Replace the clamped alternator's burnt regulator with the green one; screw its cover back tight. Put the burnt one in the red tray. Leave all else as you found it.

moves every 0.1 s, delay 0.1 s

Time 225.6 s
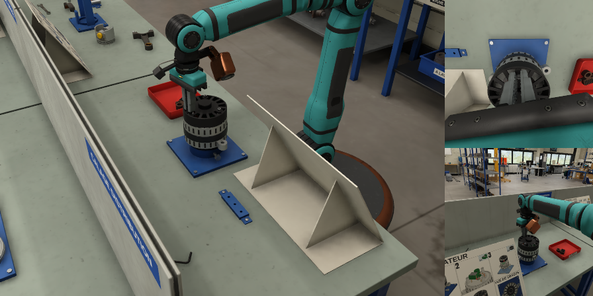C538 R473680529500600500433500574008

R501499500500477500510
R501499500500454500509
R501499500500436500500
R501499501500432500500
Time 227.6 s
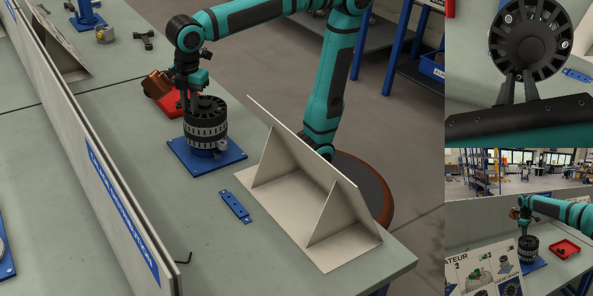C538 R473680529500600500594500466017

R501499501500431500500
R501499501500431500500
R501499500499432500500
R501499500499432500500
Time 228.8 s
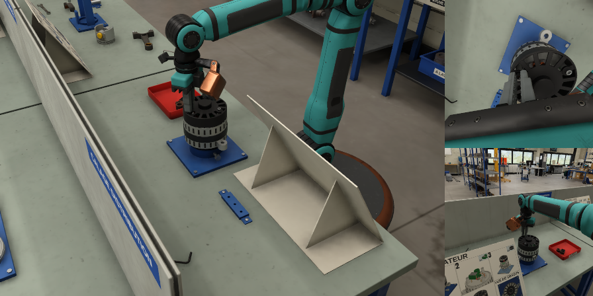C538 R473680529500600500547500588008

R501499501500568500500
R501499501500568501500
R501499501500568501500
R501499501500568501500
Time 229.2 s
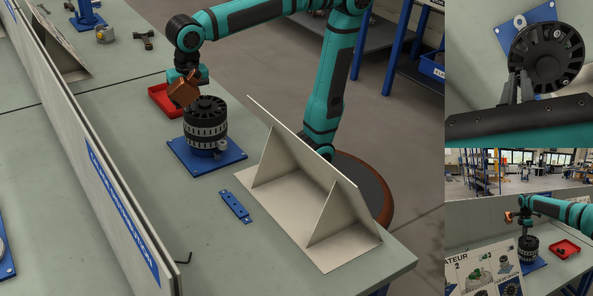C538 R473680529500600500597500525008

R501499501500568500500
R501499501501568500500
R501499501501569500500
R501499501501569500500
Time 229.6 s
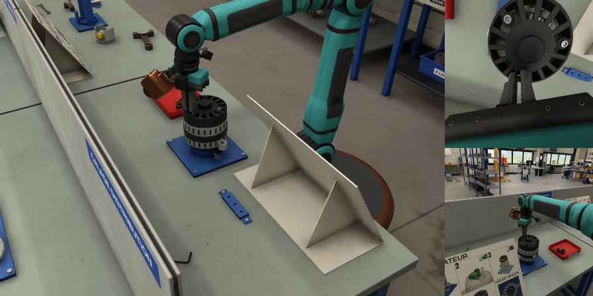C538 R473680529500600500584500446008

R501499501501568500500
R501499501501568500500
R501499501501568500500
R501499501501568500500
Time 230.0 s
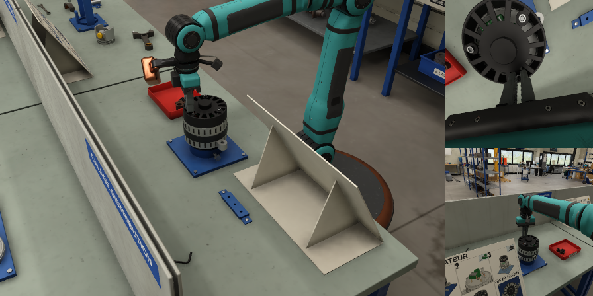C538 R473680529500600500517500401008

R501499501501568500500
R501499501501568500500
R501499501501568500500
R501499501501568500500
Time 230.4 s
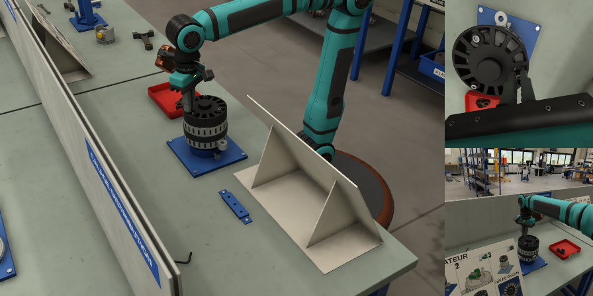C538 R473680529500600500439500421008

R501499501500569499500
R501499500500569499500
R501499500500568499500
R501499500500568499500
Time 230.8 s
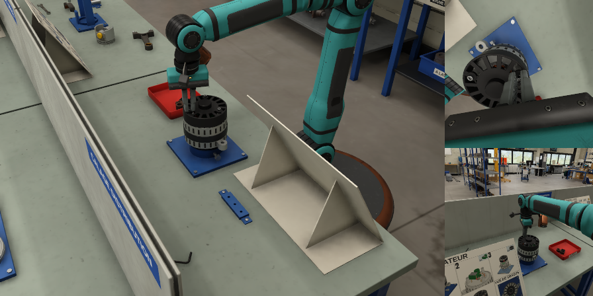C538 R473680529500600500400500492008

R501499500500568500500
R501499500500565500500
R501499501500546500500
hold
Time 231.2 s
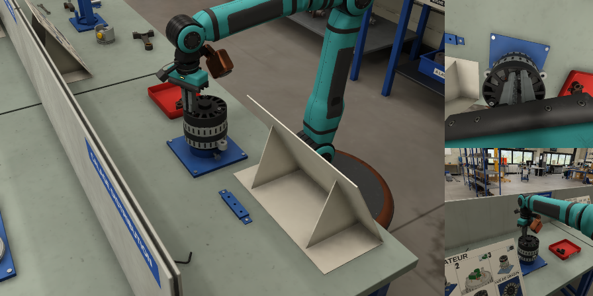C538 R473680529500600500424500565009

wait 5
R501498501
hold
hold
R501498501500501500510
hold
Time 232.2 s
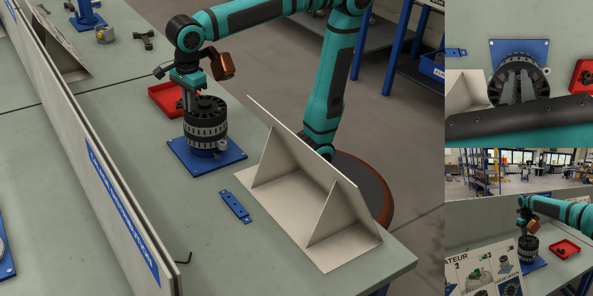C538 R473680529500600500432500574009

hold
R501499501500500500500
R501494501
R501485500500499500500
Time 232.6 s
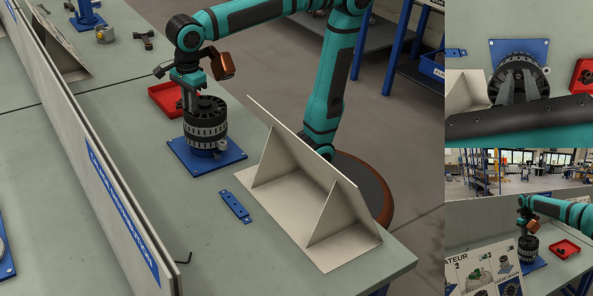C538 R473680529500600500433500574019

R500478494500491501500
R500478485500477502500
R500483475501462503503
R500489468502452504500
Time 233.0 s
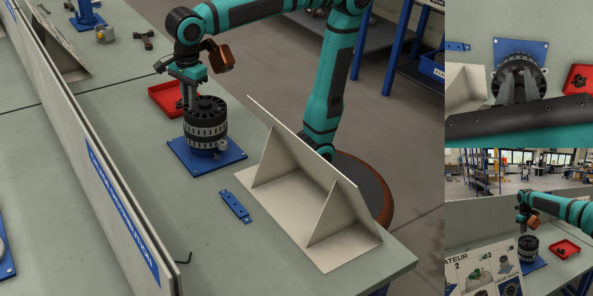C538 R473673526499600500422499563019

R500493464503447504500
R500496463503445504500
R500497467503451503500
R501498475503462503500
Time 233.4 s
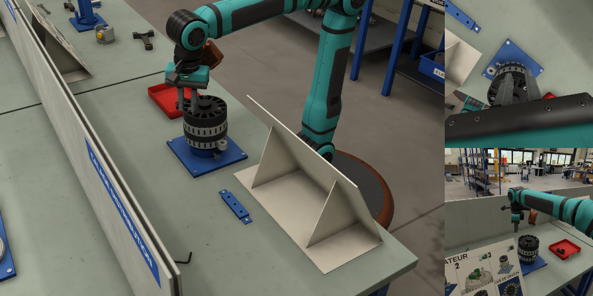C538 R473671514494600501400494504022

R500498482502471503500
R500499485502476502500
R500499481503471502503
R500499474505462503500
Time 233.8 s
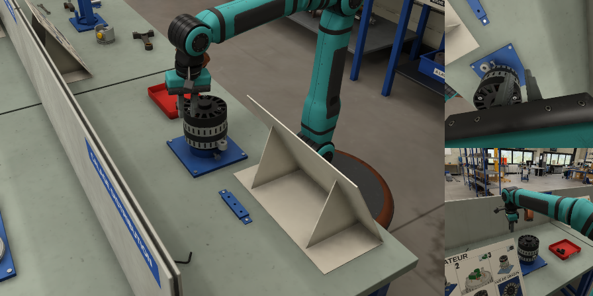C538 R473671507491600502406492467022

R501499467506452503500
R500499464507447503500
R500499463508445503500
R500499463509444503500
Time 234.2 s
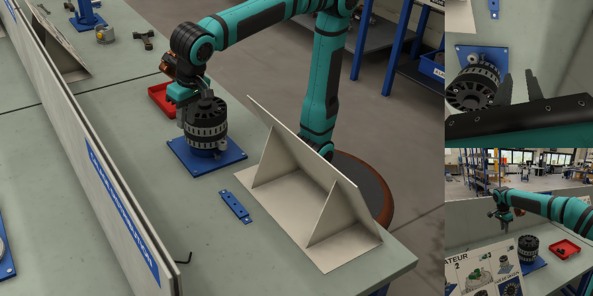C538 R472671496486599503438494421025

R500499463509444503503
R500499463510445503500
R500499468509452503500
R500498476507464502500
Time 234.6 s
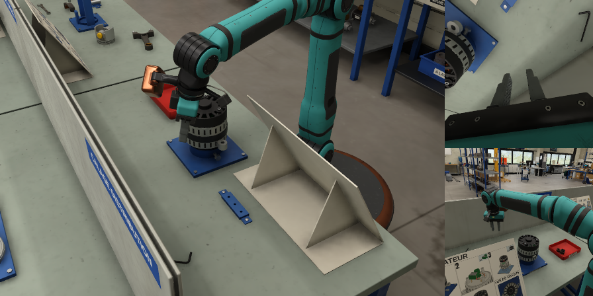C538 R472671482480598504501505400028

R500498483505473502500
R500499486505477501500
R501502481507471501500
R500506474510462502500
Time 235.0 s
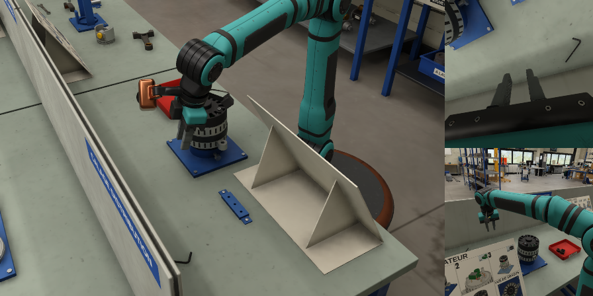C538 R472671476477597504535513407028

R500511467512453502500
R500515465514448502500
R499518464515446502500
R500521464516446502500
